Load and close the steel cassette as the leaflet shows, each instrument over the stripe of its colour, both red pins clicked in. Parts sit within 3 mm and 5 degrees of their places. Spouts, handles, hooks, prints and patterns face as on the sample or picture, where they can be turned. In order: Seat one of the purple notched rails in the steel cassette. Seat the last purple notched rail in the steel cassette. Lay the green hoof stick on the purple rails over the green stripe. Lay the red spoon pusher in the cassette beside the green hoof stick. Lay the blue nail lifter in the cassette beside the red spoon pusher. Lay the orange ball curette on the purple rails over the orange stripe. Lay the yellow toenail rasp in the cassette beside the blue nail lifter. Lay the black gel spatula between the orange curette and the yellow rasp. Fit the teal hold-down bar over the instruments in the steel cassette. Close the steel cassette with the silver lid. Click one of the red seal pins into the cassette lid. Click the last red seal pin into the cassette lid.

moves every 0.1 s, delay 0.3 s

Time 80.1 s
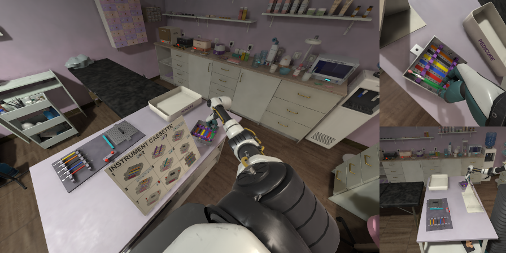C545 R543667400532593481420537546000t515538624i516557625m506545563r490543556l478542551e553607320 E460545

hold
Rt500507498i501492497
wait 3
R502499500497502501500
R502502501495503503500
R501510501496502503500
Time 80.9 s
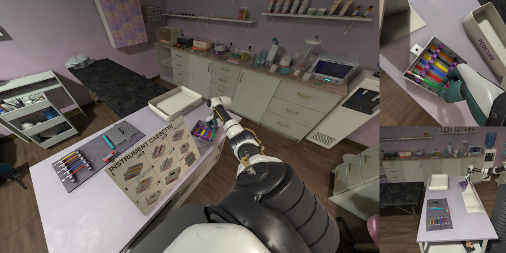C545 R543667400532593481420537546000t515537624i516557625m506545563r490543556l478542551e553607320 E460545

R501516499498501501500
R500516498
R500512498
R500508498
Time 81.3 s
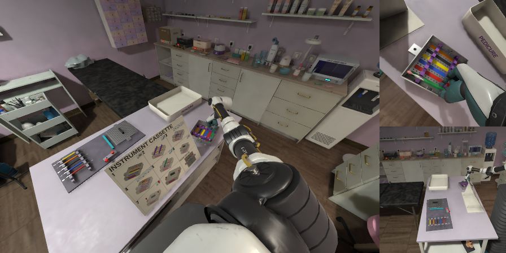C546 R544671400529593476420537546000t515537624i516557625m506545563r490543556l478542551e548604324 E460545

R499505497
hold
R500499497
hold
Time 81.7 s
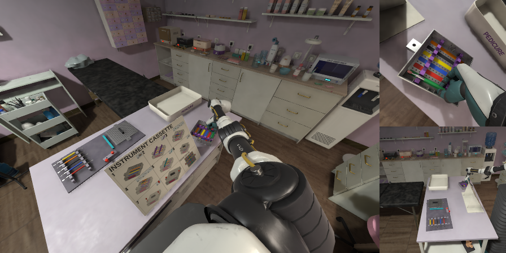C546 R544676400529592475420538546000t515537624i516557625m506545563r490543556l478542551e542601327 E460545

hold
hold
Rt502507498
hold
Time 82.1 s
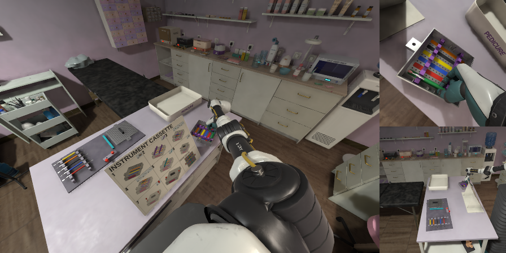C545 R544677401529592475420538547000t515537624i516557625m506545563r490543556l478542551e540600328 E460545

hold
hold
R499497495
R498497493
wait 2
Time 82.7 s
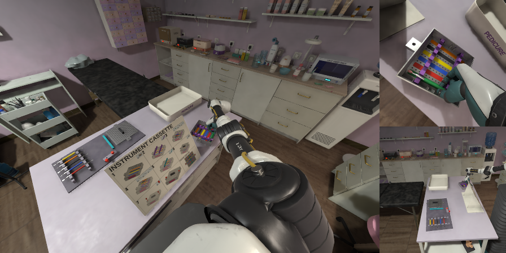C545 R544677401529592475420538547000t516537624i516556625m506545563r490543556l478542551e540600328 E460545

hold
hold
hold
hold
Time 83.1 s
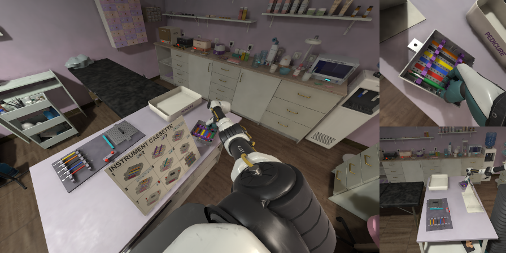C545 R544677400529592475420538546000t516537624i516557625m506545563r490543556l478542551e543603326 E460545

hold
R500497496
hold
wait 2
R500497498
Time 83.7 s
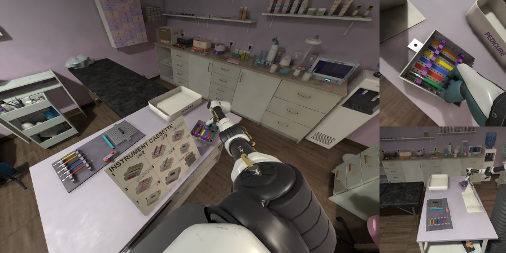C546 R544677400529592475420538547000t516537624i516557625m506545563r490543556l478542551e543603326 E460545

Rt500506498i501495498
R500497498t500502499i500498499
Rt500499500i500501500
Rt500498500i500502500
R500497497
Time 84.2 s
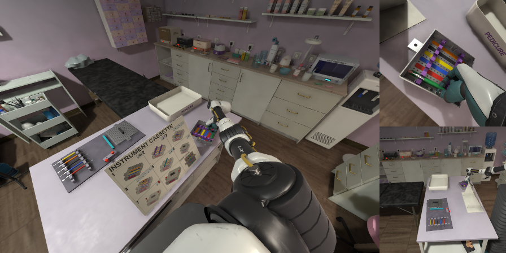C546 R544677400529592475420538547000t516537624i516557625m506545563r490543556l478542551e543603326 E460545

R499491498
R499482499
R498468500500501501500t501498500i500499500m500500502r500499501l500499501
R497455501501504501500t500496500i499502500m500500504r500500503l501497503
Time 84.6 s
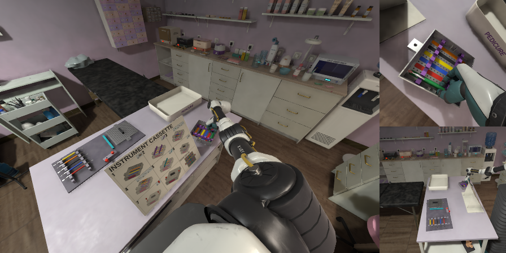C546 R544677400529592475420538547001t515536624i516559625m506545563r490543556l478542551e543603326 E460545

R495444507503512503500m500499504r500498506l500499504
R491439513506520506500m500499507r500499503l501498504
R489446517508525508500i500501500r500497504l500499505
R489458516508525507500m500501504r500499505
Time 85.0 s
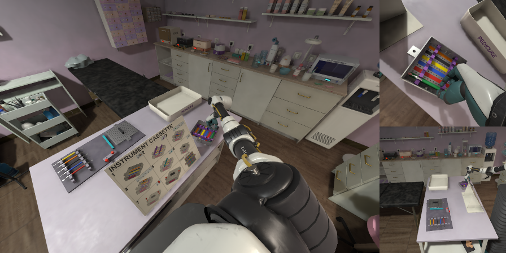C546 R543666401528593475421537548003t516534624i516559625m506545565r490543557l478541552e549603324 E460545

R491474513507521505500m500500502l500501503
R494487508505514503500m500500502r500500502l501500502
R497495503503507501500r500500501
Rm500500502
